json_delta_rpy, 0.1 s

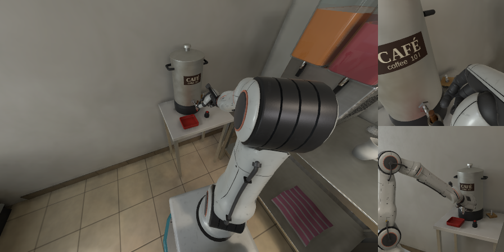R 652 -127 167, 48 52 -71, 73 -68 0, 16, tips 24 40 154, 25 92 156, 9 62 105, -14 57 94, -30 56 85. Base. Camera 17 134 692, 64 -19 -74, -28 -96 0

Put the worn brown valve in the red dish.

{"arm": {"position": {"x": 3.9, "y": 4.3, "z": -1.6}, "rotation": {"roll": -0.3, "pitch": -0.1, "yaw": 0.3}, "grip": 0.09, "thumb": {"thumb_x": -0.1, "thumb_y": 1.5, "thumb_z": 0.1}, "index": {"index_x": 0.0, "index_y": -1.5, "index_z": 0.1}}}
